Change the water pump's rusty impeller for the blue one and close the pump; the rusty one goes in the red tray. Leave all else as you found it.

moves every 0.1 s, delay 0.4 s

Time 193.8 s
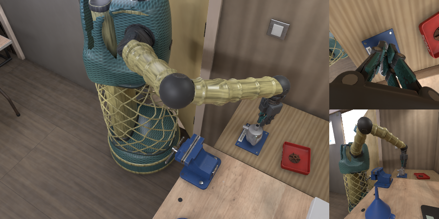C550 R617771456500600501532501405008e512673411

R500504501
R500504501499504500500
R499503500500522500500e501498501
R499502500500542500500
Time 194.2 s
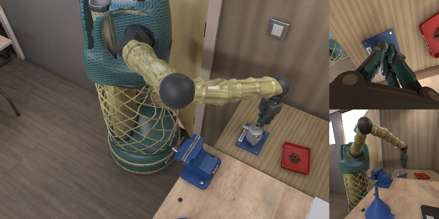C550 R617772456500600501531501405008e512673412

R499502500501551500500e505478513
R499502500501553500500
R499502500500554501500
R499502500500554501500
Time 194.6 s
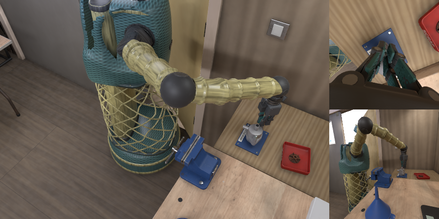C550 R617772456500600500500500400008e513671413

R499502500501554501500
R499502500501554501500e507482514
R499502500500555501500
R499502500500555501500e509480518
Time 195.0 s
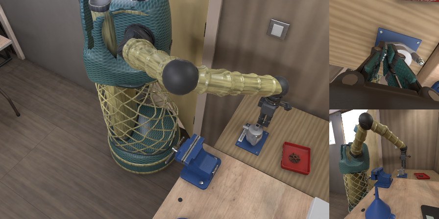C550 R618772456501600500429501430008e515661419

R499502500501556501500
R499502500501557501500
R499502500500556501500e512477525
R499502500500557501500
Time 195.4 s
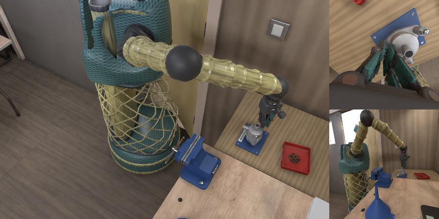C550 R618772456501600500400501503008e518653426

R499502500501557501500
R499502500501557501500
R499502500500556502500e516479535
R499502500500556502500
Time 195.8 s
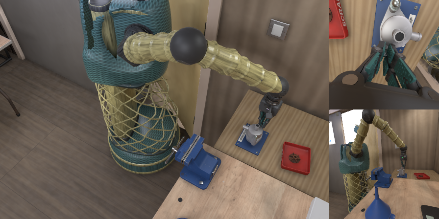C550 R618772456501600500435501576008e522643436

R499502500500556501500
R499502500500557501500e519482541
R499501500500557501500
R499501500500556501500
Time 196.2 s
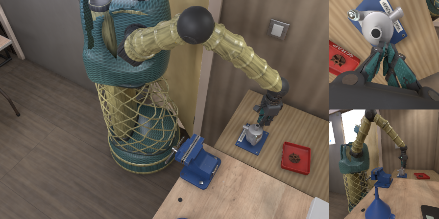C550 R618772456501600501513499599008e528633450

R499501500500556502500e520491542
R499501500500557502500
R499501500500557501500
R499501500499557501500e520497542
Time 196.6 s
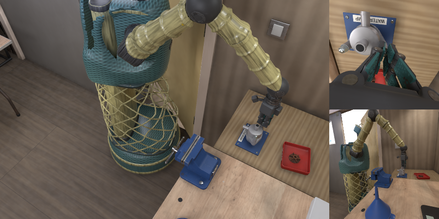C550 R618772456501600501582498557008e536626467

R499501500499556501500
R499501500500556501500
R499501500500556501500
R499501500500557501500
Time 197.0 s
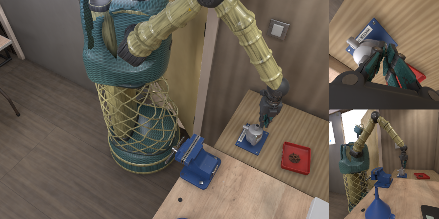C550 R618772456501600500597499476008e543624484

R499501500499553501500
R499501500499546501500e517509536
R499501500499536501500
R499501500500527501500
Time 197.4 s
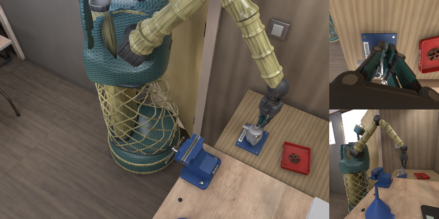C550 R618772457501600501547501412008e551625502

R499501500500517501500
hold
hold
R499501500499500500511
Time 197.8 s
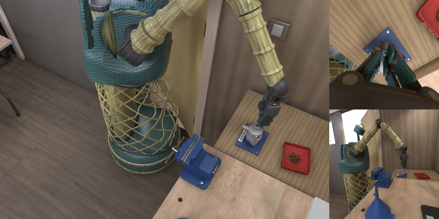C550 R618772457501600501493501400008e556628514

hold
R500501500500499501500
hold
R500500500500498500500
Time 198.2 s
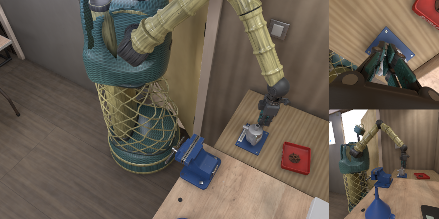C550 R618772457501600500487500401010e557628516

R500499500500492500500
R500499501500485500500
R500500501500475500500
R500500500500465500500
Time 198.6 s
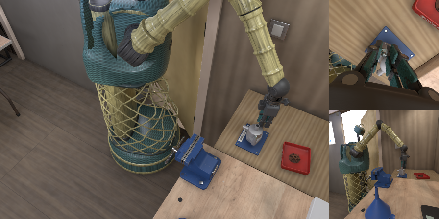C550 R618773457500600500488500401019e558629515

R500499500500455500500
R499499500500448500500e481492459
R499500500500445500500
R500500500501444499500
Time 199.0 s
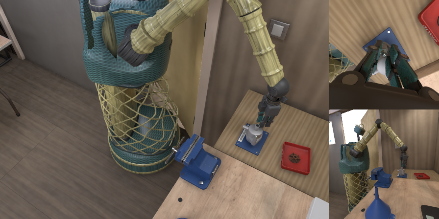C550 R618772457500600500533500405019e554627509

R500500501501444500500
R500500501500444500500
R500499501500445499500e481503459
R500499500500445499500
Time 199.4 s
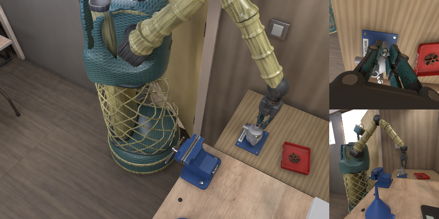C550 R618773456500600500592500460019e546624491

R500499500500445500500e482508458
R500500501500444500500
R500500501500445500500
R500500500500445500500e483516460
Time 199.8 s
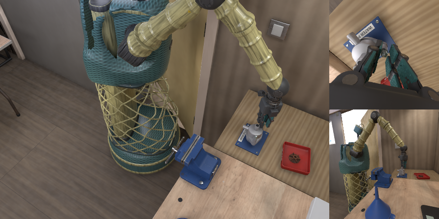C550 R618772456501600500595499531019e539625474

R500500500500444499500
R500500500500444499500e483520460
R500500500499445500500
R500500501499445500500e486523465
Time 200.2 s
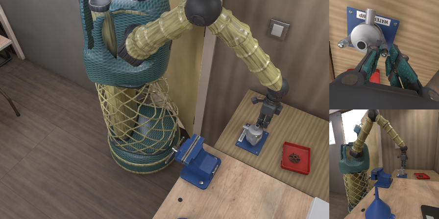C550 R618772456500600500541500591019e531631456

R500500501500444500500
R499500500500444499500
R499500500500445499500
R500500501500445500500e490525475
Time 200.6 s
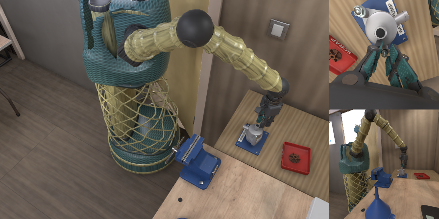C550 R618773456500600500459500591019e525639441

R500500501499445500500
R500500500499445500500e492523479
R500500501500445500500
R500500501500446500500
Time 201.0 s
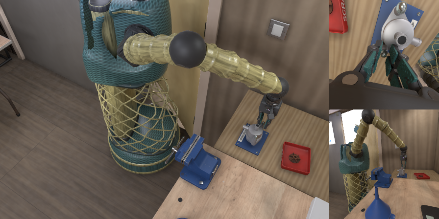C550 R617772456500600500405500531019e519650429

R500500501500447499500e494519486
R500499501500447499500
R499500500499447500500e495518488
R500500501499448500500
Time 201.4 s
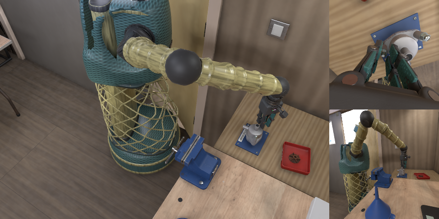C550 R617773456500600500412500452019e517659421

R500500501500463500500
R500499501500484500500
hold
R500500501500500500500
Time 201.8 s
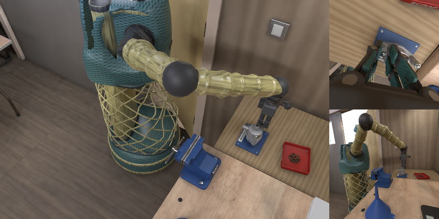C550 R617773456500600500473500404019e514666416

R500500500500500500481
hold
hold
hold
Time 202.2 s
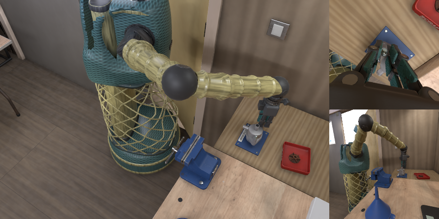C550 R617773456500600500487500401019e514667415

R499499500500501500500
R499499500500516500500
R499499500500537500500e502491505
R499499500500550500500
R499499500501554500500
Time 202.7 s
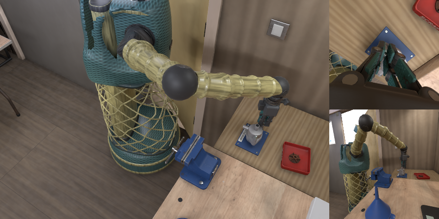C550 R617773456500600500487500401008e514667415

R499499500501554501500e504484512
R499499500500554501500
R499499500500555501500e506481515
R499499500500556501500
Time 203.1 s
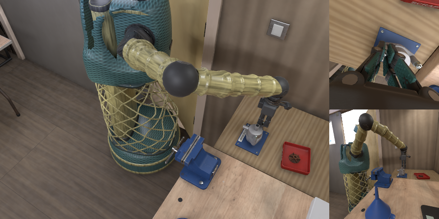C550 R618773456501600500437501422008e515662418

R499499500500556501500
R499499500500557501500e509477521
R499499500500557501500
R499499500500556501500
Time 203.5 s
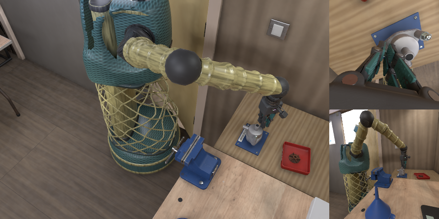C550 R618773456501600500400501492008e518654425

R499500500500557501500
R499499500500557501500e513477531
R499499500500557501500
R499499500500557501500
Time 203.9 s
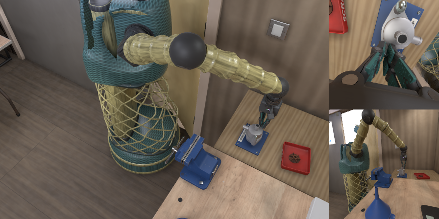C550 R618773456501600500427500568008e522644435

R499499500500557501500e516480539
R500499500500557501500
R499499500500557501500
R500499500500556501500e519485542
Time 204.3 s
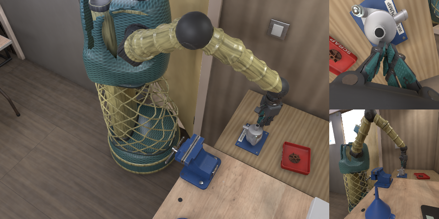C550 R618773456501600501512499599008e528634449

R500499500500556501500
R500499500500556501500e519491542
R500499500499556501500
R500499500499556501500e519495543
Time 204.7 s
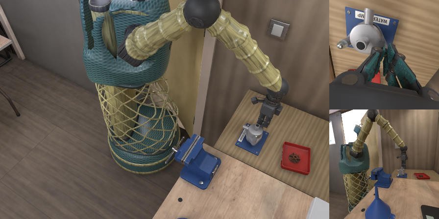C550 R618773456501600501582499557008e535627465

R500499500500556501500
R499499500500556501500
R500500500499555501500
R500500500499555501500e519505544
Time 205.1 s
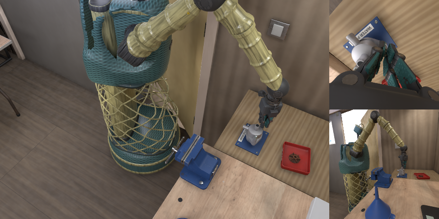C550 R618773456501600501599499487008e543624483

R500500500499552501500
R500500500499546501500
R500499500499537501500
R500499500499527500500
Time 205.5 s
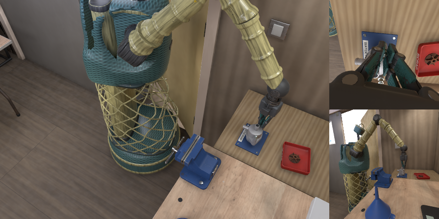C550 R618773457501600501557500418008e551625500

R500499500500517500500e505503510
R500499500500507500500
hold
hold
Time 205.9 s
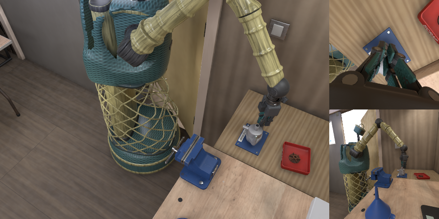C550 R618773457500600501497501400008e556628513

R500499500500500500511
hold
R500500500500499500500
R500500500500497500500
